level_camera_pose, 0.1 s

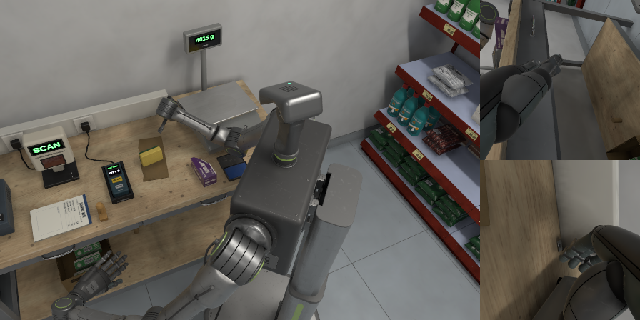R -229 1283 1364, 50 77 40, -72 12 68, 113, tips 19 -12 147, 25 118 150, 5 119 149, -15 120 145, -33 118 125. L -480 1452 635, -36 72 59, -79 11 -60, 36, tips 66 -123 89, 32 -171 115, 5 -183 121, -21 -173 116, -47 -146 102. Camera 2230, 4 76 65, 100 -5 0
R443821591550577540428512568113t500500500i500500500m500500500r500500500l500500500 L380863409464572559421511440036t500500500i500500500m500500500r500500500l500500500

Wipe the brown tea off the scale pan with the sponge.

R451821596550576542424514564111t471502495l499501499 Lt500500501
